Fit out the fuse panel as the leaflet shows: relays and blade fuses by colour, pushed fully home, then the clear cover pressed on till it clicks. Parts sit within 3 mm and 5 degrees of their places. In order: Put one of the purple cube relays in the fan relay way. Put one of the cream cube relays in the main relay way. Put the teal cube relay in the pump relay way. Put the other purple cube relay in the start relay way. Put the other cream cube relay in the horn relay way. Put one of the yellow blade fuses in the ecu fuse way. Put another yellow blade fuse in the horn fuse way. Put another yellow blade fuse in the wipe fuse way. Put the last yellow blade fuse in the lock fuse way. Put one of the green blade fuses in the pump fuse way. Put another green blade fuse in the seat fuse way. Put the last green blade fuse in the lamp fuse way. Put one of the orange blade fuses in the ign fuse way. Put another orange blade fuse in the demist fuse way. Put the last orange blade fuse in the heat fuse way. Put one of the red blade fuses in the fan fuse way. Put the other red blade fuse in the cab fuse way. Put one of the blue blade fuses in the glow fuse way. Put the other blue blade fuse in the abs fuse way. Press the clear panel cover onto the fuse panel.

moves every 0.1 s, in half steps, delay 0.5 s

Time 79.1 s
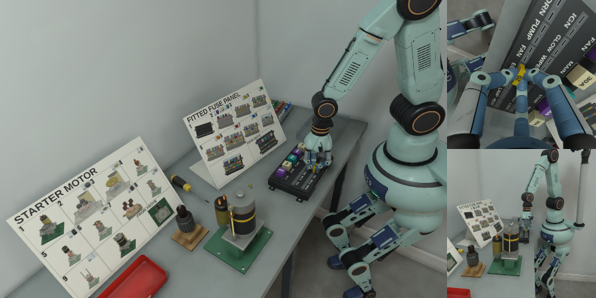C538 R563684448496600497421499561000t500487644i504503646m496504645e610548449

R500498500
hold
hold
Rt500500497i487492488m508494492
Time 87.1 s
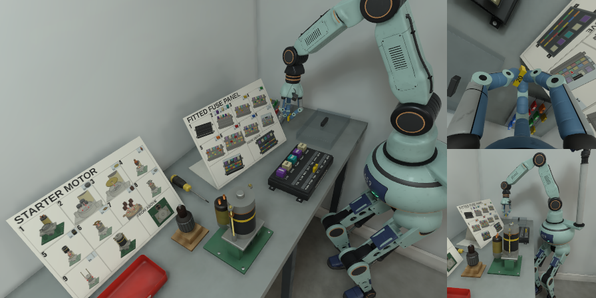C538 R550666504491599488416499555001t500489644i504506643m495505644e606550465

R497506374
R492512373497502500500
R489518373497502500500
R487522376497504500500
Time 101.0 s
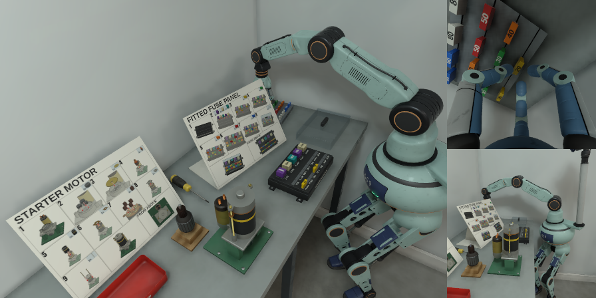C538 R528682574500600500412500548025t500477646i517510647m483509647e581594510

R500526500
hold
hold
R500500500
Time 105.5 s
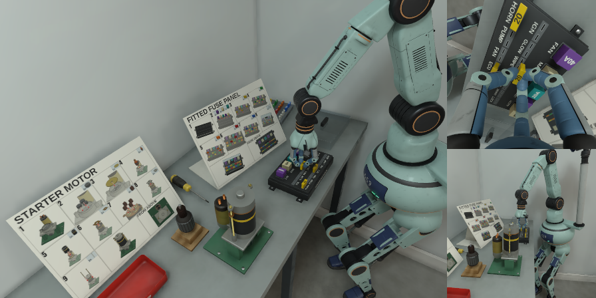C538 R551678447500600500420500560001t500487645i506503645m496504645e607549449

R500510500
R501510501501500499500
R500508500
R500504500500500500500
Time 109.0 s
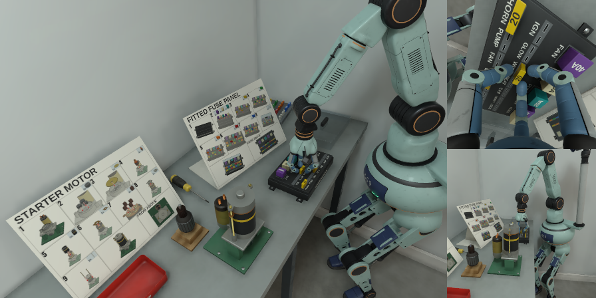C538 R551684447501600503421499562025t500477646i516510647m483510647e602551448

R510480603500496500500
R513484615500496500500
R512484620500496500500
R512486620
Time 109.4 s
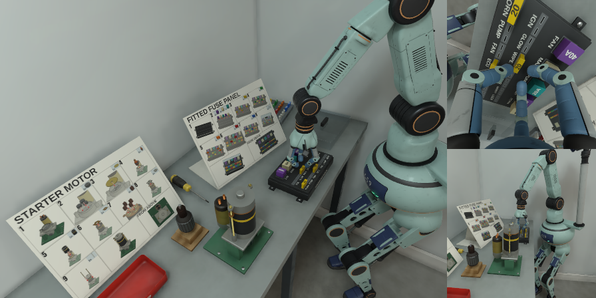C538 R551676451501600502421499562025t500477646i516510647m483510647e608549449

R510486621501496499500
R510488621501496499500
R508490624501496499500
R503494623501496499500
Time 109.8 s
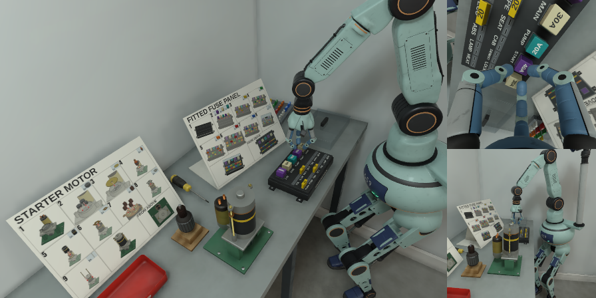C538 R553672475500600501419499559025t500477646i516510647m483510647e611548454

R498498623501496501500
R493502622501496501500
R492504624
R486506624501496499500
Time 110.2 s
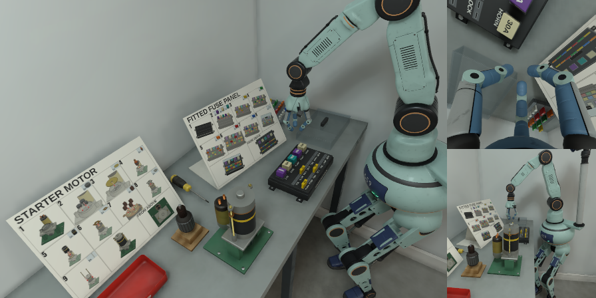C538 R555669502500600501418500557025t500477646i516510647m483510647e607550462

R483508621
R478512622501496501500
R476514620501496501500
R475518619501496501500
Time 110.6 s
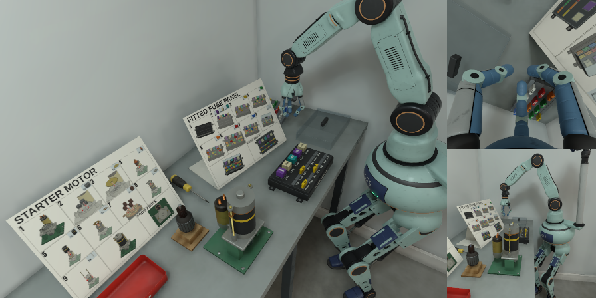C538 R553669529500600500416500555025t500477646i516510647m483510647e600556476

R472518619
R469518619500496500500
R470520615
R474526602501496501500
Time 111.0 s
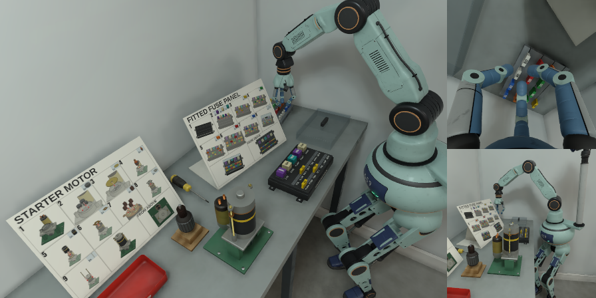C538 R549671555500600500415500552025t500477646i516510647m483510647e593567493

R480528583
R487532550
R493534520
R498520506
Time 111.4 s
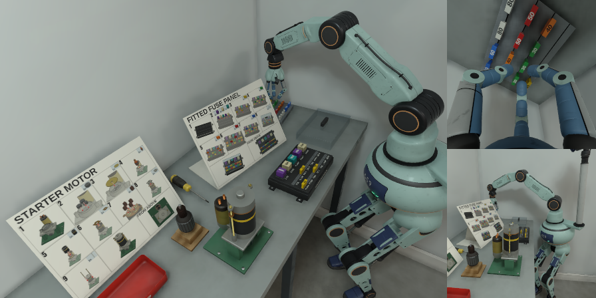C538 R542674581501600499413501550025t500477646i516510647m483510647e588588512

hold
hold
hold
R499512499
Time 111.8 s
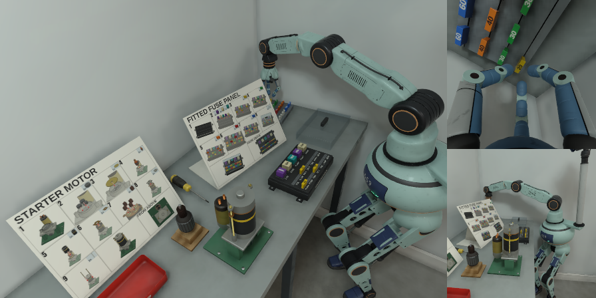C538 R539681593500600499413500549025t500477646i516510647m483510647e587606522

R499524499
R500530500
R500526500
R500516500
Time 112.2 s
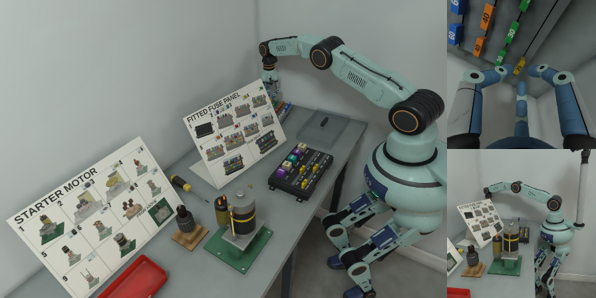C538 R539682593500600500413500549025t500477646i516510647m483510647e587606522

hold
hold
hold
Rt500504501i495497500m505497500
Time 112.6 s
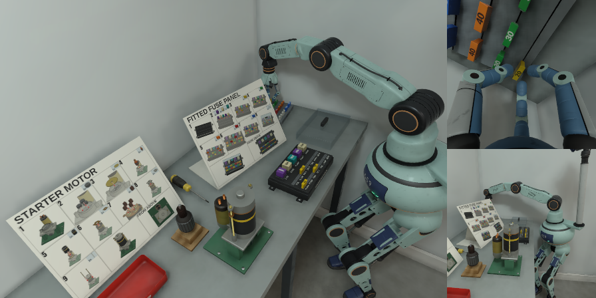C538 R539687593500600500413500549025t500477646i516510647m483510647e586608522

hold
Rt500505500m505497499
Rt500506499i495497499m505496499
Rt500506500i495497500m505497500
R500496500t500505500m504497500
R500482500t500499500i495497500m505497500
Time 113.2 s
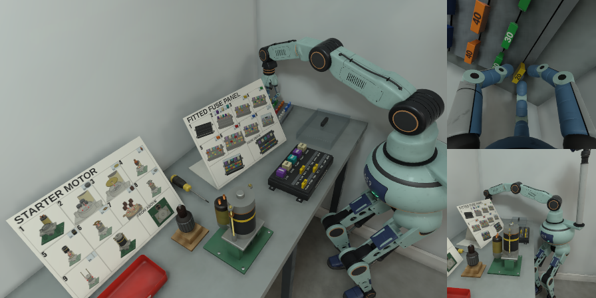C538 R539688593500600500413500549021t500479647i515509647m485509647e586608522

R500464497i494496499m506496499
R503438487t500510496i490493494m510494494
R507424471t500525487i475485479m525485479
R515442438500502500500t500536476i464479460m536479461
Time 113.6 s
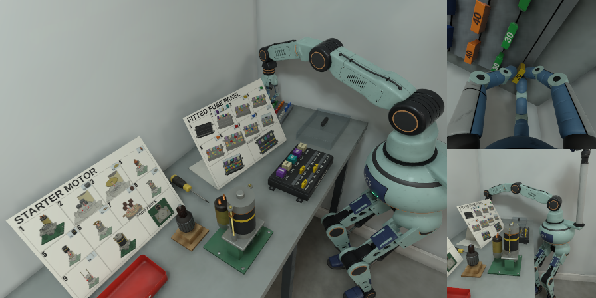C538 R539688593500600500413500549010t500484647i510506647m490506647e586608522

R522470402499504499500t500536473i462478456m537478456
R527488382499504499500
R531496375500504500500m537478458
R532500373499504499500t500534475
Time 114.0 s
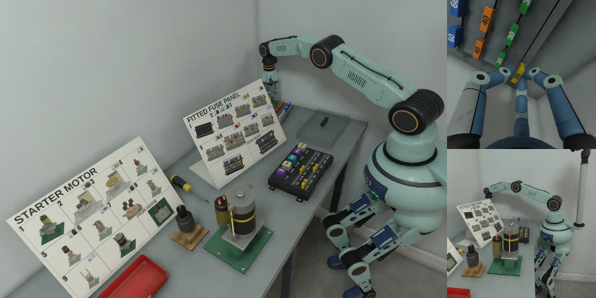C538 R539678591500600500413500549004t500484647i506504647m494504647e587599519

R531500375499504499500
R531500375499504499500
R532500373
R531500375497504497500
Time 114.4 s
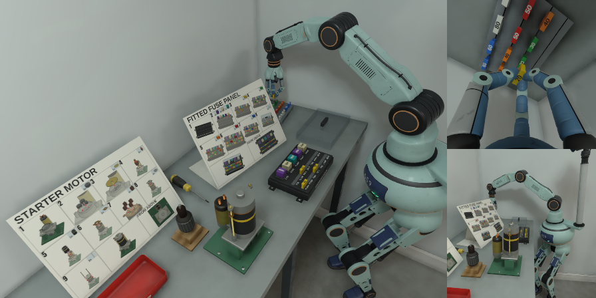C538 R545672570499600501414499551000t500488646i504504646m495504645e591574501

R531500375497504497500
R531502375497504500500
R531500375497504500500
R529500376499504499500
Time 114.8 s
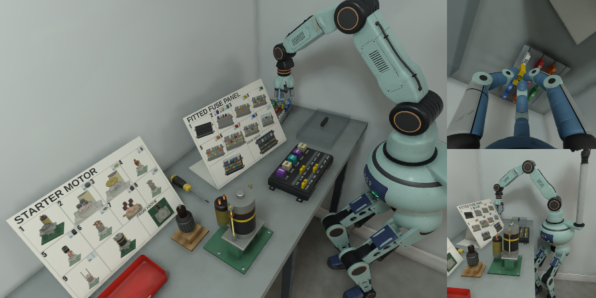C538 R552672543499600501416499554000t500488646i504504646m495504646e597559482

R529500376499504499500
R529500374499504499500
R528500378499504499500
R525508394497504500500
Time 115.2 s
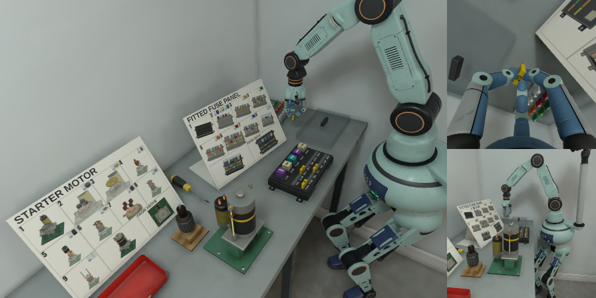C538 R559672515499600501417499556000t500488646i504504646m495504646e606551466

R520518417
R511528451
R504532477
R500522494499502499500
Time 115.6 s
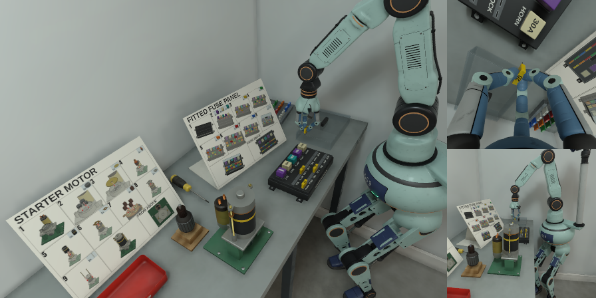C538 R566672488500600501419499558000t500488646i504504646m495504646e617546453

hold
R500500500
hold
R500502500
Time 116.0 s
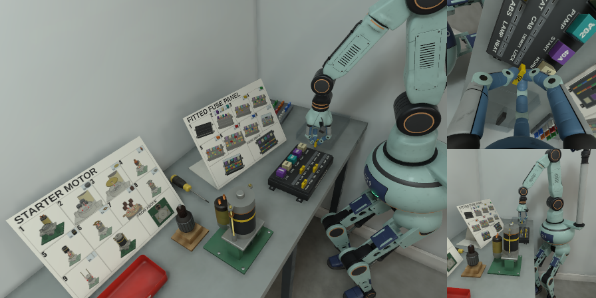C538 R570676473500600501420499560000t500488646i504504646m495504646e618545452

R500506500500502500500
R500510500500504503500
R499512499
R500510500
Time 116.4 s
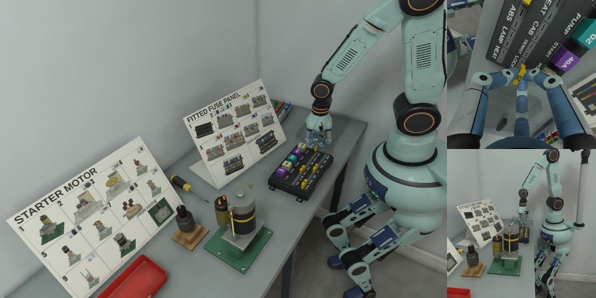C538 R570678472500600500420500560000t500488646i504504646m495504646e617545452

R500508500
R500506500
R500504500
hold
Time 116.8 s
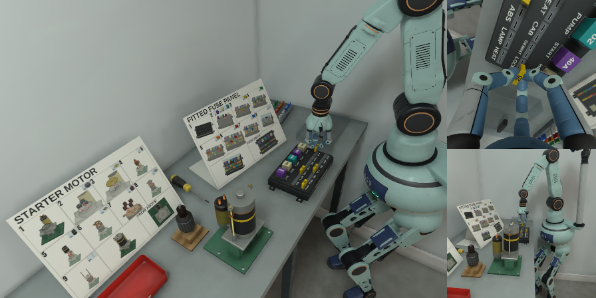C538 R570680472499600500421499562000t500488646i504504646m495504646e616546453

hold
R500512500
R500520500
R500526500
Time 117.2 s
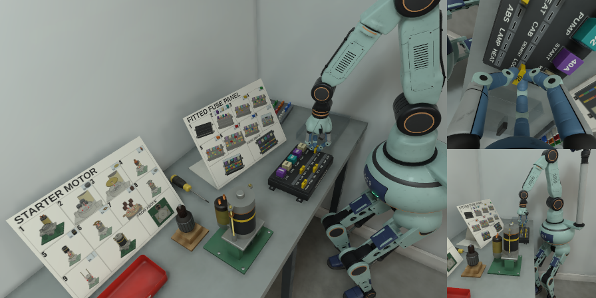C538 R570681472499600500421499562000t500488646i505504646m495504645e615546453

R501526499
R501528499
R500524500
Ri463477458
hold
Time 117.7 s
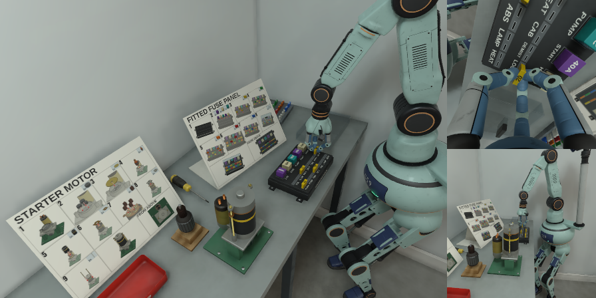C538 R570683473499600500421499561000t500488645i505504646m495504645e613547454

R500510500
R499498499
R499498499
hold
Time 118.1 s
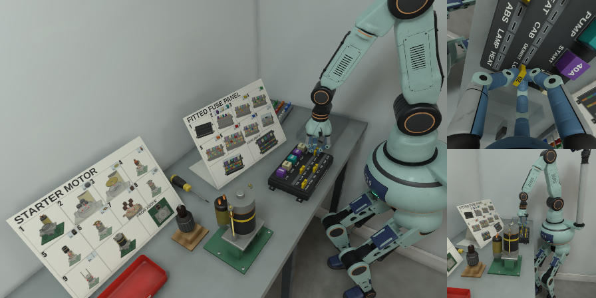C538 R570684473498600500421498562000t500489645i505505645m496505645e611547454

hold
R500498500t500503495i491493490m509493491
Rt500486497i512505501m488505501
Rt500488496
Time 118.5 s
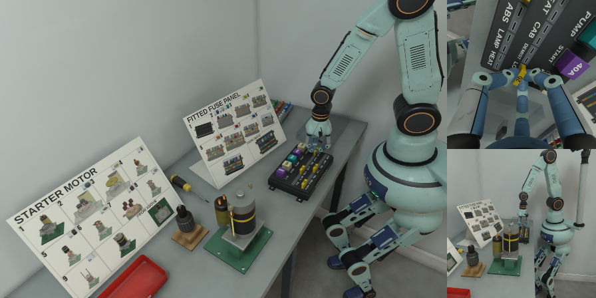C538 R570684473499600500421499562000t500488645i505504646m496505645e612547454

Rt500487496
Rt500495501i507503502m492503502
Rt500500504i503501500m497501500
Rt500504505i501500500m499500500
hold
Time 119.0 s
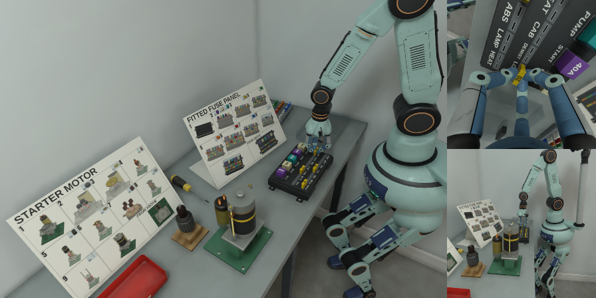C538 R570684473499600500421499562009t500482643i508506645m492506645e612547454

Rt500502502
hold
hold
hold
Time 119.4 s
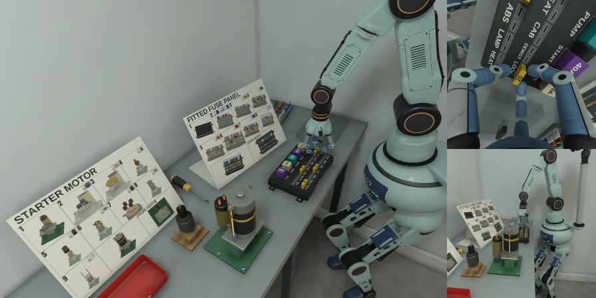C538 R570684472499600500421499562027t500474644i517510647m483510646e612547454

R500484500
R499466501
R495452517
R490452542
R481468576501498499500
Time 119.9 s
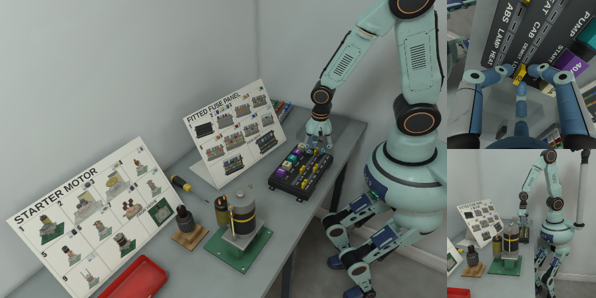C538 R570684473499600500421499562025t500477647i517509647m483510646e612547454

R472490604501496499500
R469500619499494499500
R469502625500494500500
R469502625503494500500
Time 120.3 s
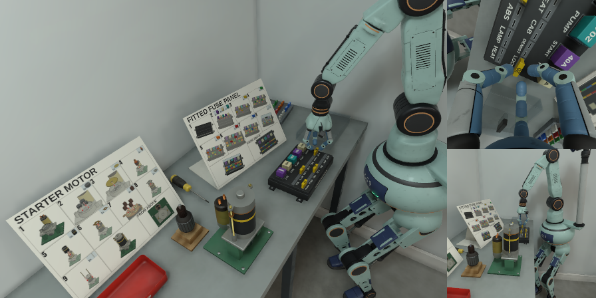C538 R569676475498600500421499562025t500477647i517509647m483510646e619545452

R469502622501494499500
R469502622501494499500
R471504624
R469502625501496501500
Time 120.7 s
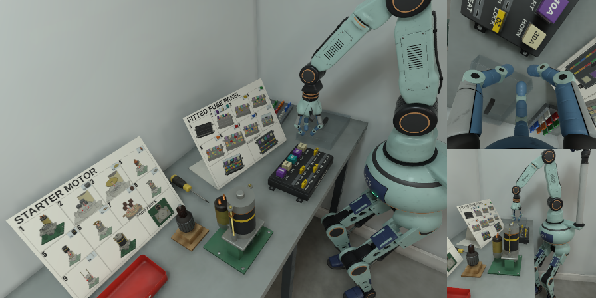C538 R563673498499600499419500559025t500477647i517509647m483510646e609549461

R468502624501494501500
R468502624503494500500
R468502624503494500500
R469502622
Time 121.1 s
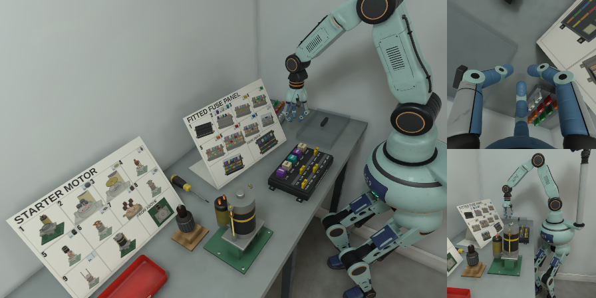C538 R556673524500600499417500555025t500477647i517509647m483510646e599556477

R470506618501496501500
R475520601500494500500
R479534578
R488540543
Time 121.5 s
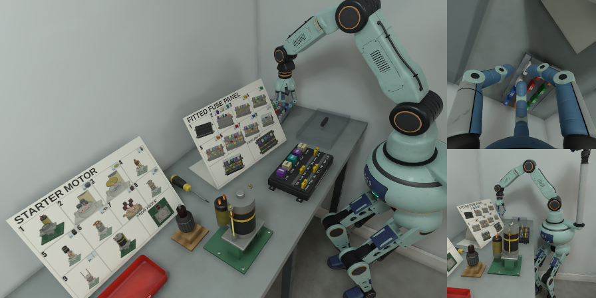C538 R549673552500600500415500552025t500477647i517509647m483510646e592568494

R494538516
R497522503
hold
hold
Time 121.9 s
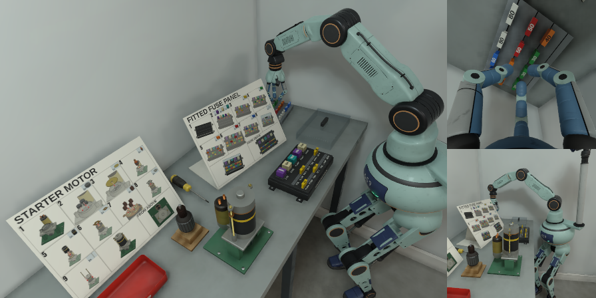C538 R543676575501600499413501549025t500477647i517509647m483510646e588585510

hold
R500512500
R500524500501498501500
R500528500
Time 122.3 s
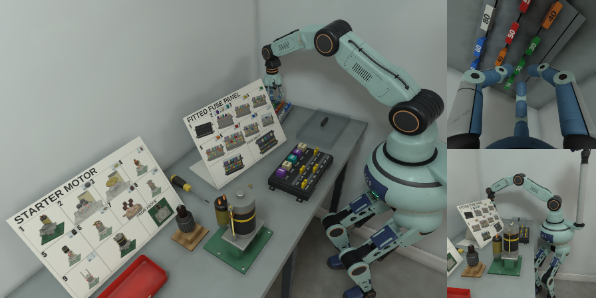C538 R541682579500600499413501549025t500477647i517509647m483510646e587589512

R500526500
R499516499
hold
hold
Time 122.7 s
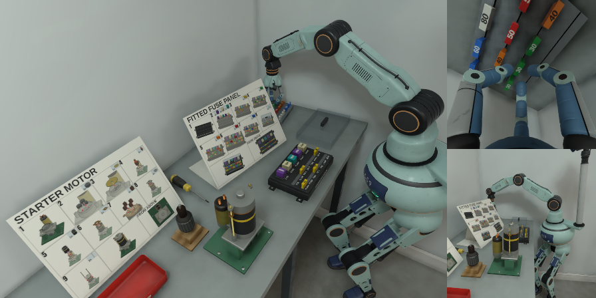C538 R541684579500600500413500549025t500477647i517509647m483510646e587590512

hold
Rt500505500i496498500m504498500
hold
Rt500505500i495498500m504498500
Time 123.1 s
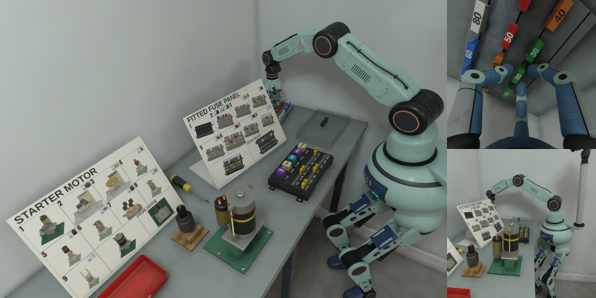C538 R541688579500600500412500548025t500477647i517509647m483510646e586591513

Rt500505500i495498500m504498500
Rt500505500i495498500m504498500
R500498500t500505500i495497500m504498500
R500484500t500500499i500499500m504497500
R501466499t500499499m505497499
